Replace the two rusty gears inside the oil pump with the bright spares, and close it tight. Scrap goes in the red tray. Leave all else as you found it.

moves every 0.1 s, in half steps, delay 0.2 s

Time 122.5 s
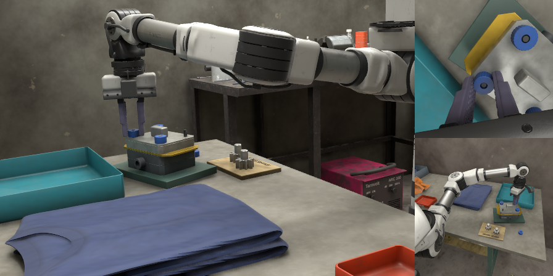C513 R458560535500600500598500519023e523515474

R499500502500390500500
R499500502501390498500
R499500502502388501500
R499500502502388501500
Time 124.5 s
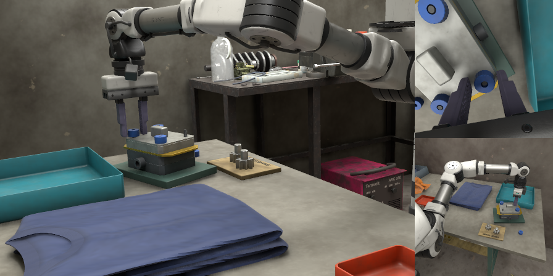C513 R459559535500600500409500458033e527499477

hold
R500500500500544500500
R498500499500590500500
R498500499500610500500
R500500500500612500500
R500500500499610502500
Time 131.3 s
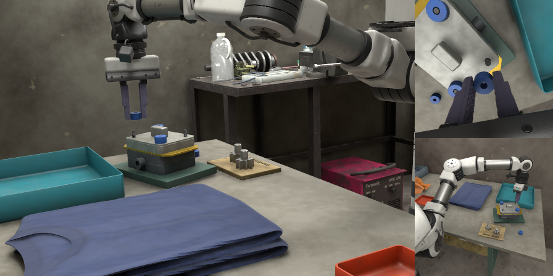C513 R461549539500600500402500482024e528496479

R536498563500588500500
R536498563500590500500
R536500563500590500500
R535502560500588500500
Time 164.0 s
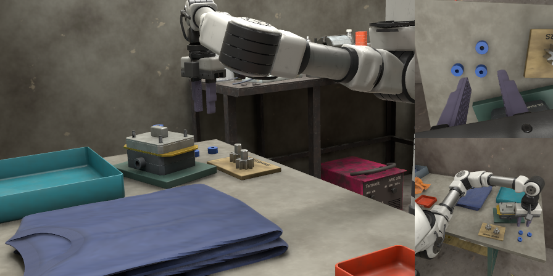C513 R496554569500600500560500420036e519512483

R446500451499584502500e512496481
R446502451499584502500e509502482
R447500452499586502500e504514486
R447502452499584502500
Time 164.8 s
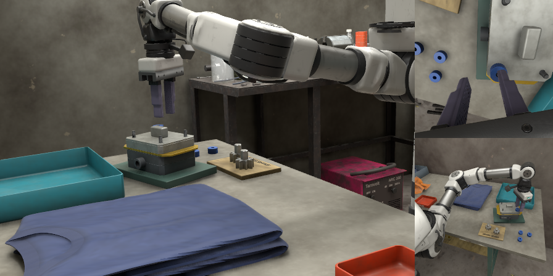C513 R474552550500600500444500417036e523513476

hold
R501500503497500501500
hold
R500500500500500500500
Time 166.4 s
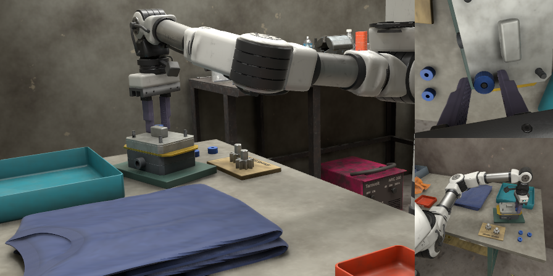C513 R471560547500600500432500427033e522518475

R500500500500492500500
R500500500500454500500
R500500500500414500500
R500500500500396500500
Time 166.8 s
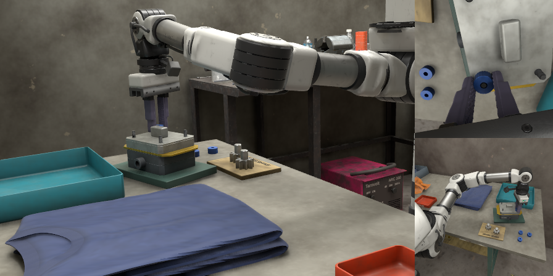C513 R471560547500600500437500423024e522518475

R500500500500392500500
R500500500502390501500
R502500501503390499500
R501500503503390499500
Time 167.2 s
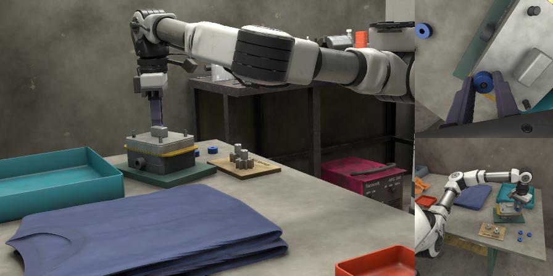C513 R471560547500600500508500400024e523515475

R501500503503390499500
R501500503503390499500
R501500503503390499500
R501500503503392499500
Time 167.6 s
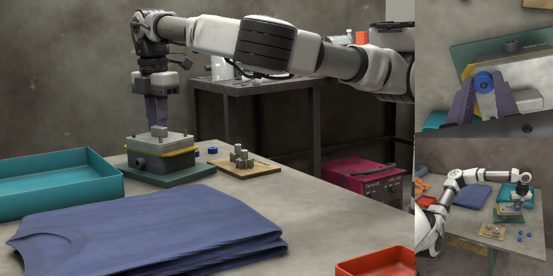C513 R471560547500600499578500438024e524511475

R501500503503392499500
R501500503502390501500
R501500503500390500500
R501500503500390500500
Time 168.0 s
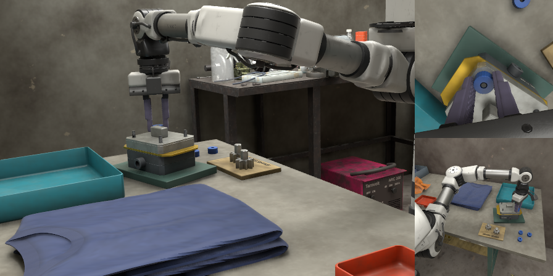C513 R471560547500600500599500514024e525507475

R500500504502392501500e502494501
R499500502503392499500e498504499
R499500502503390499500
R499500502502390501500e500500500
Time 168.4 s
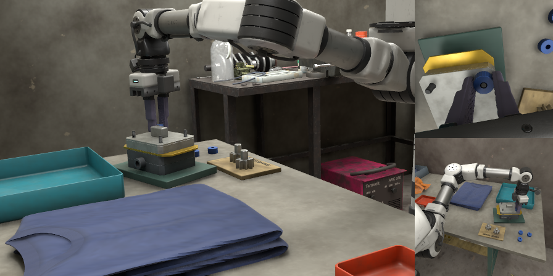C513 R471560547500600500558500581024e527503476

R499500502500390500500e497510498
R499500502503390499500
R499500502502390501500e498506499
R499500502500390500500
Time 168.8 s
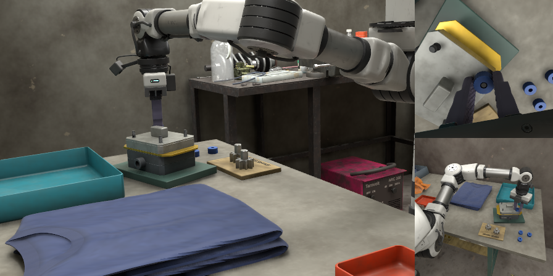C513 R471560547500600500480500598024e526503476

R499500502503390499500e501494503
R499500502503390499500e497510498
R499500502502392501500
R499500502502392501500e503490502
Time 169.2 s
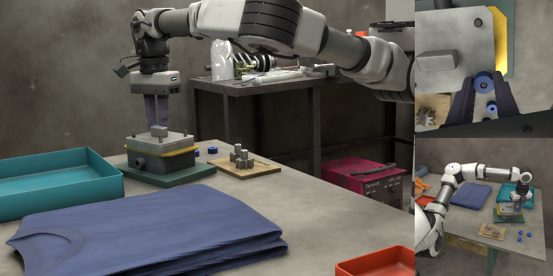C513 R471560547500600500415500553024e527502476

R499500502500398500510
R499500502500436500500
R499500502502476501500
hold
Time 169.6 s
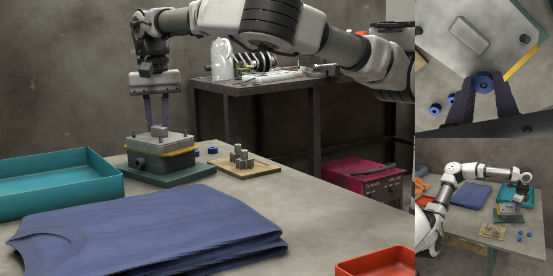C513 R471560547500600499402500481024e527501476

hold
hold
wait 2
R500500500500546500500
R500500500500592500500
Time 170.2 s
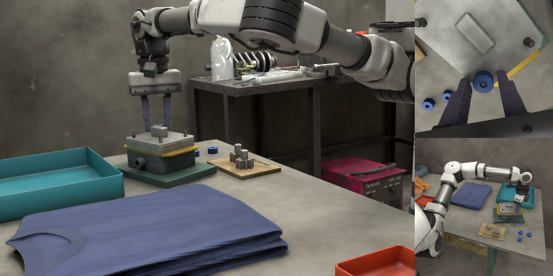C513 R471560547500600500403500476034e527500476

R500500500500610500500
R501500498499610502500
R500500500499610502500
R500500500499610502500
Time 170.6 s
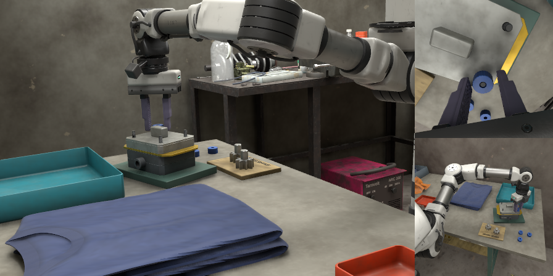C513 R470560547500600500404500529034e526503476

R500500500499610502500
R500500500497612501500e492528497
R500500500498612499500
R500500500500610500500
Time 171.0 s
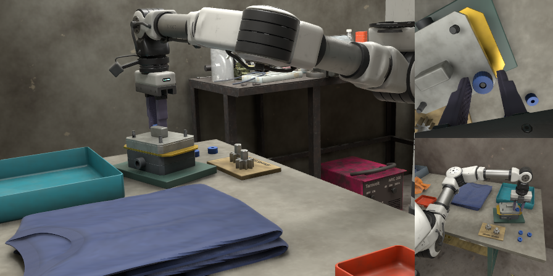C513 R471560547500600500456500590034e525508475

R501500498500610500500
R500500500499610502500
R500500500499610502500
R500500500500612500500
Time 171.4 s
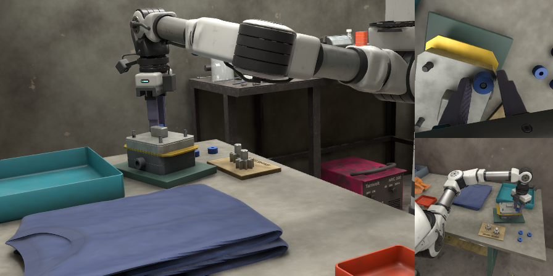C513 R471560547500600500536500593034e524513474

R500500500500612500500
R500502500499610502500
R500502500499610502500e503492499
R500500500498610499500
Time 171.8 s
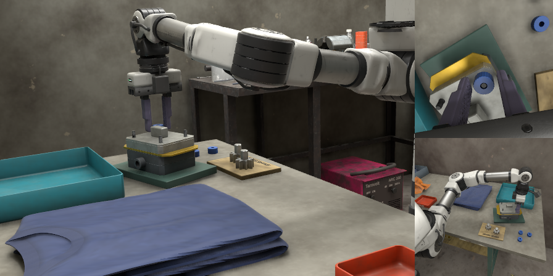C513 R471560547500600500593500536034e523517475

R500498500498610499500
R500500500500612500500
R498500499499612502500
R500500500499604502500e504486498
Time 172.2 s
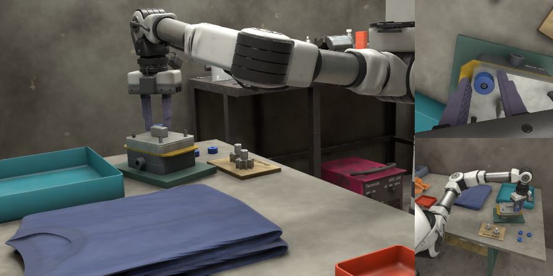C513 R471560547500600500590500457034e523517475

R502500501500566500500
Re502486501
hold
R498500499500500500466
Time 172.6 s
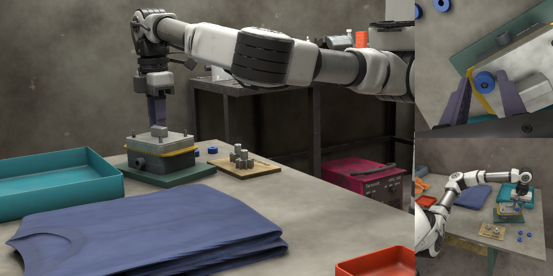C513 R471560547500600500542500409034e523516475

hold
hold
hold
hold
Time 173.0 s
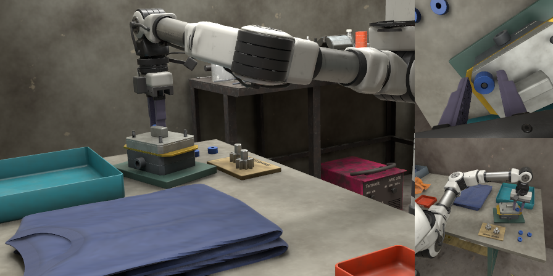C513 R471560547500600500540500408034e523515475

hold
R499500502500492500500
R499500502500454500500
R499500502500412500500
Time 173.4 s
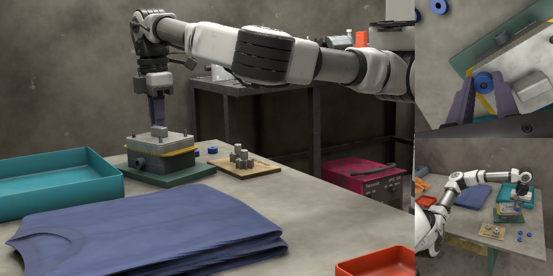C513 R471560547500600500540500409023e523515475

R499500502500392500500
R499500502500388500500
R499500502500388500500
R499500502503388499500
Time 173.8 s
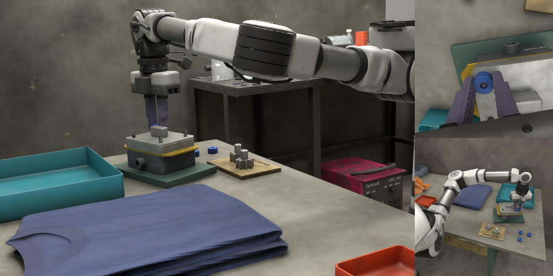C513 R471560547500600500581500442023e524513475

R499500502503388499500
R499500502500388500500
R499500502500388500500
R501500503503388499500
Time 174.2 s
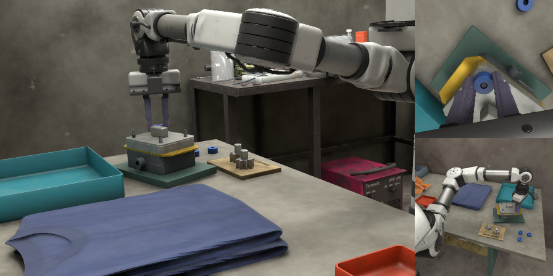C513 R471560547500600500598500520023e525508475

R501500503503388499500
R499500502501390498500e501496503
R499500502501390498500e499502502
R499500502500390500500
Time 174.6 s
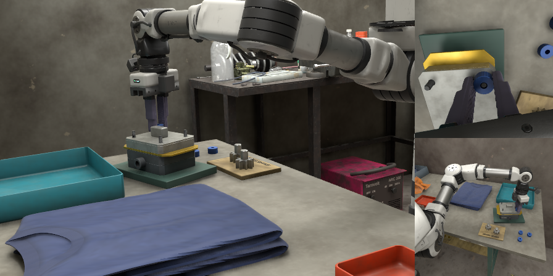C513 R471560547500600500551500586023e526503476

R499500502502388501500e497504501
R499500502502388501500
R499500502503390499500e500498500
R499500502503390499500e497510498
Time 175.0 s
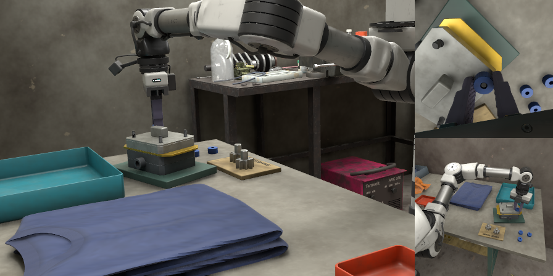C513 R471560547500600499472501596023e526502476

R499500502502388501500
R501500503502388501500
R501500503502390501500e507478504
R501500503502398501511
